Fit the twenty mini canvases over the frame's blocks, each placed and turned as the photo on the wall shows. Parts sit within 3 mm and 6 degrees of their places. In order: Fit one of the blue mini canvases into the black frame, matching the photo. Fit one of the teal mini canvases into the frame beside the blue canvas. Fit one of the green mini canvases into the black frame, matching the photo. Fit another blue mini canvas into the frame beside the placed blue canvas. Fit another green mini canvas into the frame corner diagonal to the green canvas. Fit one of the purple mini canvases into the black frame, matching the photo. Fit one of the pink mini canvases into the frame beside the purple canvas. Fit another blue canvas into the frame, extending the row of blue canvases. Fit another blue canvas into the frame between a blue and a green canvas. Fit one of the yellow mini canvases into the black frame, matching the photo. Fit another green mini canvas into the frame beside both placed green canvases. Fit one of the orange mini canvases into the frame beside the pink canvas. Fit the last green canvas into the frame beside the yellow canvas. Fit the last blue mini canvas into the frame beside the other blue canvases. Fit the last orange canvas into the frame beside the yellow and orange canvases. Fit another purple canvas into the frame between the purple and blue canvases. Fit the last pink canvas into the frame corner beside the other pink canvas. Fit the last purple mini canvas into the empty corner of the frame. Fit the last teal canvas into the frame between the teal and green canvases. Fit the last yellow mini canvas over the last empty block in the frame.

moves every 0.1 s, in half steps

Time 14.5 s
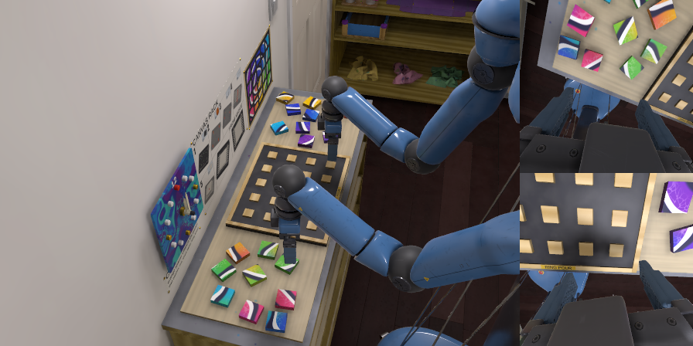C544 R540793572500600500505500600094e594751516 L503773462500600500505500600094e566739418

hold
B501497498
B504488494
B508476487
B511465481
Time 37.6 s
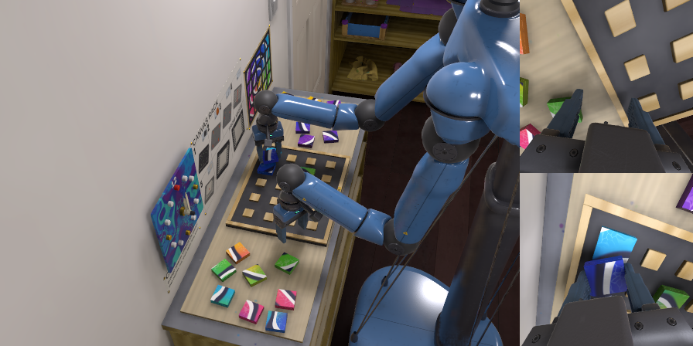C544 R488811580500600501599500514051e567760571 L505811498500600500576499565067e575775468

R470498400500562500500 L480500410498462502500
R476498417498550500500 L484500427498468502500
R483500441498536502500 L490500449500478500500
R489500465500522502500 L494498470500486500500
R497500485500510500500 L497498487
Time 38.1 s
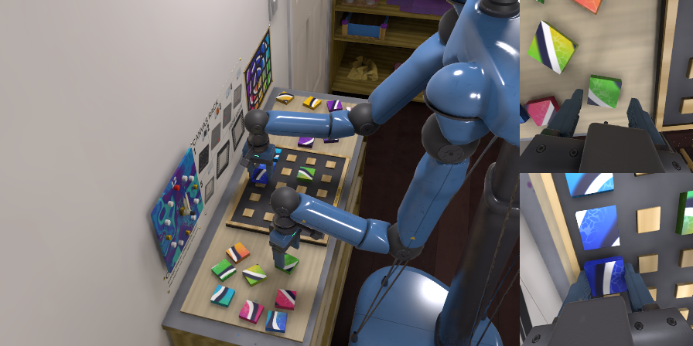C544 R482811560500600500596500473051e562756563 L501811481500600501556499583067e576775465

hold
hold
hold
L500500500
R500504500 L500508500
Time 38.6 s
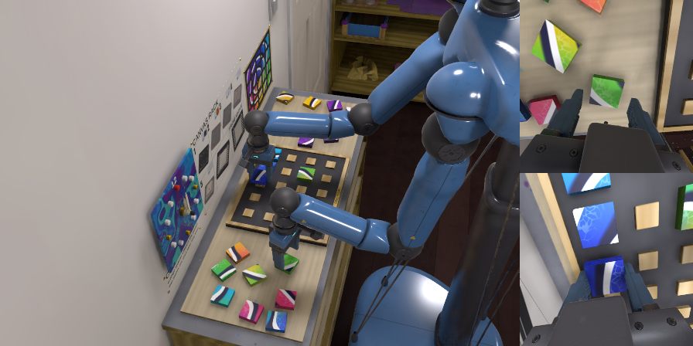C544 R482811560500600500596500471051e562756563 L501811480500600500555500583067e576775465

R500514500 L500522500
R500522500 L500532500
R500522500 L500534500
R500518500 L500528500
R500512500 L500520500
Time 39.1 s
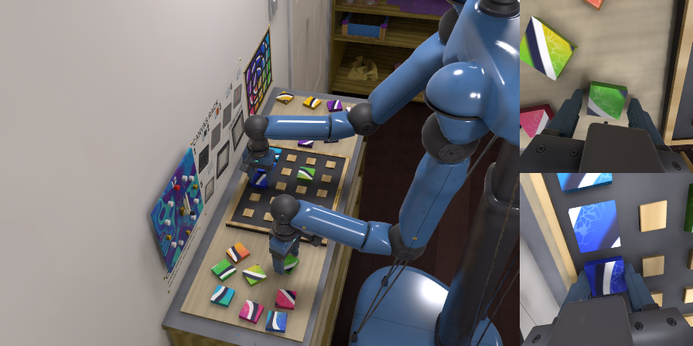C544 R482816560500600500596500472051e562756563 L500818480500600500555500583067e577776464

R500506500500500500510 L502510500500500500479
R500502500500500500506
hold
L500500500
hold
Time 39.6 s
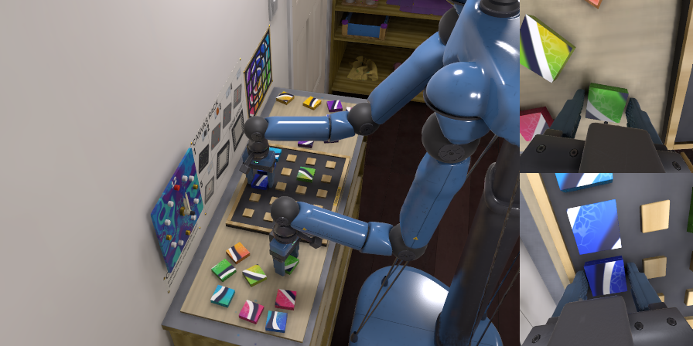C544 R482817560500600500596500472058e561756563 L501820480500600500555500583056e577776464

hold
hold
hold
R500494500 L500494500500500500494
R500486500 L500484500
R500480500 L500476500
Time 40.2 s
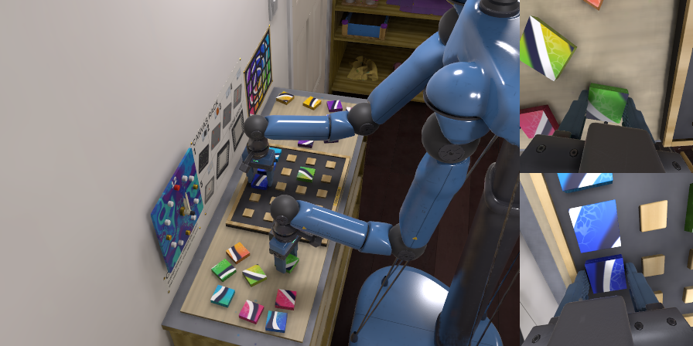C544 R482815560500600500596500472057e561756563 L500818480500600500555500583050e577776464

R502476500 L500472500
R510478512500500500511 L506470511500494500500
R524486533500496500500 L514472533500482500500
R542494562500492500500 L524480560500466500500
R561496590500490500500 L535488587500452500500
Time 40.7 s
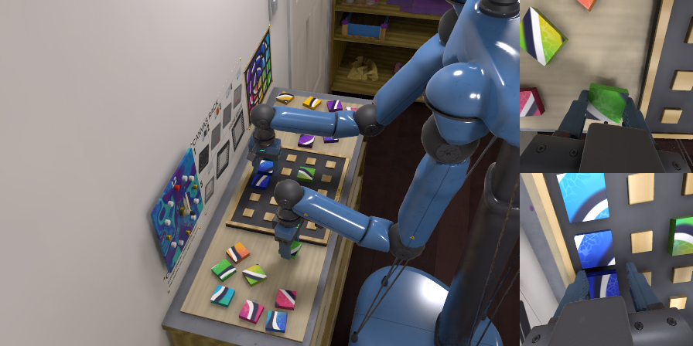C544 R488811569500600500597500475065e566760566 L504811490500600500539500592050e577775465

R572498605500490500500 L542494603500446500500
R575500609500490500500 L544498605500444500500
R576500608500488498500 L544500605500442500500
R574500607500488498500 L542500605502440500500
R574500607500488500500 L542500605502440498500
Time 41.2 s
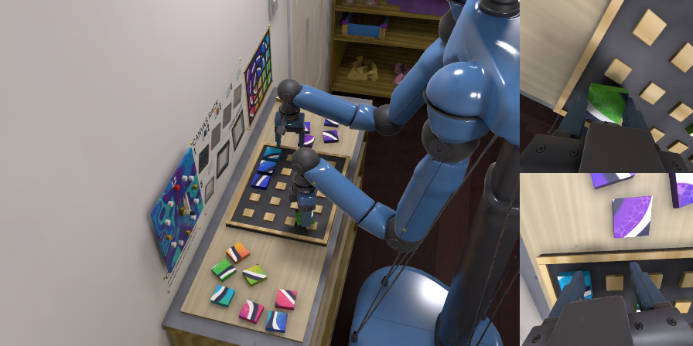C544 R507811596500600500599500485068e583768575 L515811516499600499491501600050e576775470

R574500607502488500500 L542500605502442498500
R574500607502488498500 L541500607502442500500
R573500609500488498500 L541500607502442500500
R573500609500488498500 L541500607502442500500
R574500607502488498500 L541500607502442500500
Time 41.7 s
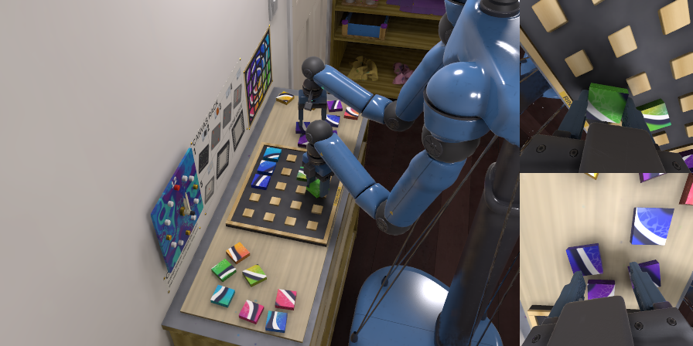C544 R530811628500600500600500498068e592771583 L528811547500600499435500576050e572773482

R574500607502488500500 L542500605502442498500
R574500607500488500500 L542498605502442498500
R567500600500490498500 L539498598500446500500
R558500587502492498500 L534500585500454500500
R544500566502492500500 L524500564502464500500
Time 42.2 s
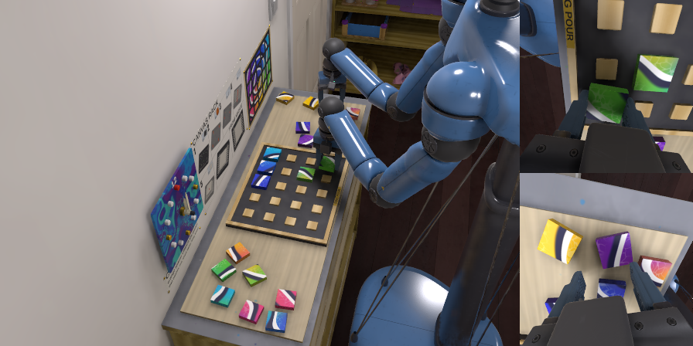C544 R548811655500600500600500507068e596769592 L539811573500600499407500537050e570766500

R528498543 L516498540502476500500
R514496521 L508498520502488500500
R505498507 L503500507
L500500500500498498500
hold
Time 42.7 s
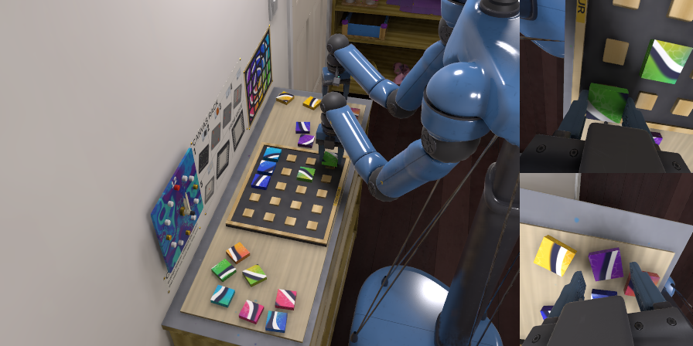C544 R551811659500600500600500509068e597768595 L540811577501600500404501528050e570764504

L500498500500500500500
R500508498500498500500 L500504498
R500522498 L500516498
R500532498 L500524498
R500534498 L500524498
